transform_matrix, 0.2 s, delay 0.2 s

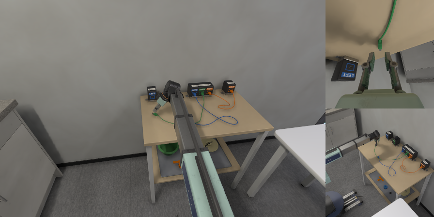R 882 63 59, 29 41 -87, -81 59 1, 27. Base. Camera 41 156 709, 78 -13 -61, -16 -99 0
matrix: -0.511 -0.809 0.290 0.882 -0.699 0.588 0.407 0.063 -0.499 0.005 -0.866 0.059; gripper: 0.027
base: 0.000 0.000 0.000

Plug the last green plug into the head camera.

matrix: -0.493 -0.821 0.288 0.880 -0.715 0.571 0.404 0.064 -0.496 -0.007 -0.868 0.027
